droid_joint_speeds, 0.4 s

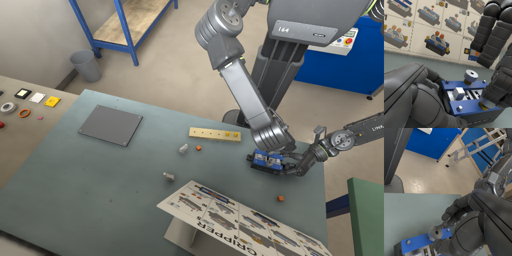R joints 95 12 -126 70 -29 61 78, 488 -1 86, 0 -1 -100, -66 75 0, 29, tips 13 18 104, 20 61 105, 5 60 105, -8 34 56, -18 33 50. L joints 51 44 -90 97 -15 -10 146, 511 34 29, -1 -85 -53, -100 0 0, 34, tips 13 -7 105, 14 -71 107, 5 -38 53, -9 -36 47, -18 -35 43. Torso joints 780. Base. Camera 855 -162 677, -52 -17 -84, -30 95 -1

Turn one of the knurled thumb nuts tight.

[-0.01, 0.04, 0.00, 0.05, -0.01, -0.08, 0.00, 0.63, 0.000, 0.000, 0.000, 0.000, 0.000, 0.000, 0.000, 0.000, 0.000, 0.000, 0.000, 0.000, 0.000, 0.000, 0.000, 0.00, 0.00, 0.00, 0.00, 0.00, 0.00, 0.00, 0.76, 0.002, -0.011, -0.008, 0.003, 0.010, -0.006, 0.000, 0.000, 0.000, 0.000, 0.000, 0.000, 0.000, 0.000, 0.000, 0.000, 0.000, 0.000, 0.000]
